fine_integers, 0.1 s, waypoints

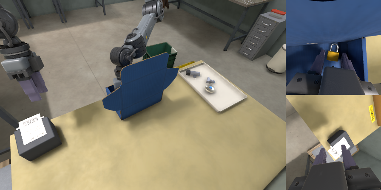R 658 -207 176, 33 8 -94, 94 2 34, 44. L 634 85 29, 40 5 -92, 12 -99 0, 46. Base. Camera 1028 57 555, -63 14 -76, 17 98 4
65764,-20746,17646,20266,21013,4311,4440,63359,8481,2868,-30453,-1901,-6375,4624,0,0,0

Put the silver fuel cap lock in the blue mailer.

65690,-20762,17586,20264,21010,4313,4440,63222,8794,8948,-30462,-1902,-6325,5124,-4,12,-4
